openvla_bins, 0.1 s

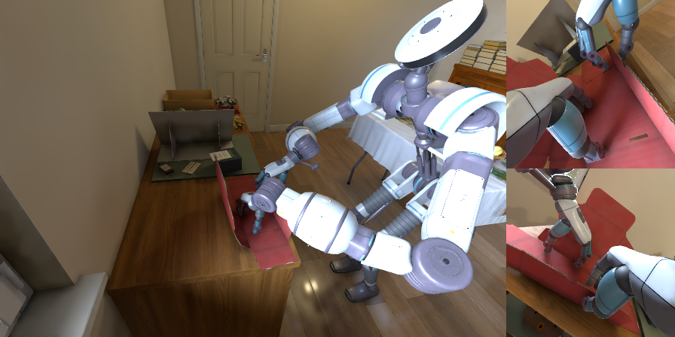R 64 98 1043, -28 83 48, -91 -7 -40, 25, tips 22 36 152, 29 80 154, 6 83 154. L -14 203 951, -15 84 52, 46 52 -72, 86, tips 21 -5 153, 30 -111 155, 6 -111 154. Base. Camera 726, 4 -83 -56

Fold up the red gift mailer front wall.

130 133 131 130 132 124 42 128 129 128 128 128 128 128 127 128 128 128 128 128 128 128 177 128 128 128 128 128 128 128 128 128 128 128 128
